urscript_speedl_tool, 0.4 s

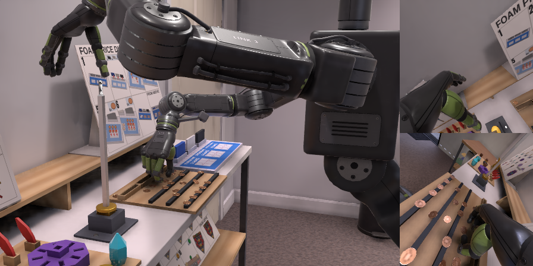R -96 386 1093, 1 100 0, -34 0 -94, 18, tips 17 24 106, 17 70 108, 6 43 74, -10 41 66, -21 39 59. L -252 71 890, 0 100 0, 95 0 -31, 96, tips 15 12 123, 21 -106 124, 4 -106 125, -13 -107 122, -28 -104 102. Base. Camera 395, 0 22 97, 100 -1 0

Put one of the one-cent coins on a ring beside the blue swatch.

speedl(in_tool([0.000, 0.000, 0.007, 0.00, 0.01, -0.01]), a=5) # right
rq_move(208) # right
set_thumb([0.000, 0.000, 0.000]) # right
set_index([0.000, 0.000, 0.000]) # right
set_middle([0.000, 0.000, 0.000]) # right
set_ring([0.000, 0.000, 0.000]) # right
set_little([0.000, 0.000, 0.000]) # right
speedl(in_tool([0.001, 0.000, 0.000, 0.00, 0.00, 0.00]), a=5) # left
rq_move(0) # left
set_thumb([0.000, 0.000, 0.000]) # left
set_index([0.000, 0.000, 0.000]) # left
set_middle([0.000, 0.000, 0.000]) # left
set_ring([0.000, 0.000, 0.000]) # left
set_little([0.000, 0.000, 0.000]) # left
set_base([0.000, 0.000, 0.000])
